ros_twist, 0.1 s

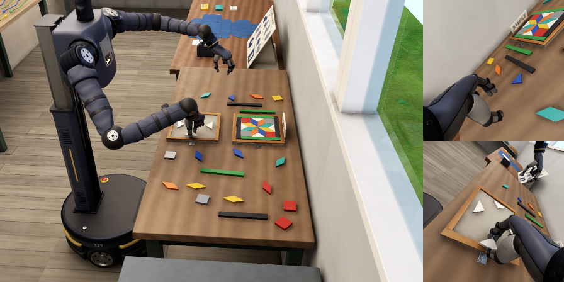R 504 -172 40, 0 -1 -100, 13 99 -1, 20, tips 15 27 125, 24 61 126, 6 63 125, -10 41 59, -21 41 53. L 621 301 112, 1 0 -100, -97 26 -1, 42, tips 15 -18 124, 24 -75 125, 6 -75 125, -10 -40 66, -22 -39 59. Base. Camera 689 -1705 1095, -5 81 -58, 100 6 0

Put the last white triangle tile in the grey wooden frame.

right_twist: {linear: {x: 0.006, y: 0.062, z: -0.005}, angular: {x: -0.01, y: 0.00, z: 0.31}}
right_gripper: {position: 0.005}
right_thumb: {thumb_x: 0.000, thumb_y: 0.000, thumb_z: 0.000}
right_index: {index_x: 0.000, index_y: 0.000, index_z: 0.000}
right_middle: {middle_x: 0.000, middle_y: 0.000, middle_z: 0.000}
right_ring: {ring_x: 0.000, ring_y: 0.000, ring_z: 0.000}
right_little: {little_x: 0.000, little_y: 0.000, little_z: 0.000}
left_twist: {linear: {x: 0.000, y: 0.000, z: 0.000}, angular: {x: 0.00, y: 0.00, z: 0.00}}
left_gripper: {position: 0.042}
left_thumb: {thumb_x: 0.000, thumb_y: 0.000, thumb_z: 0.000}
left_index: {index_x: 0.000, index_y: 0.000, index_z: 0.000}
left_middle: {middle_x: 0.000, middle_y: 0.000, middle_z: 0.000}
left_ring: {ring_x: 0.000, ring_y: 0.000, ring_z: 0.000}
left_little: {little_x: 0.000, little_y: 0.000, little_z: 0.000}
cmd_vel: {linear: {x: 0.000, y: 0.000}, angular: {z: 0.00}}
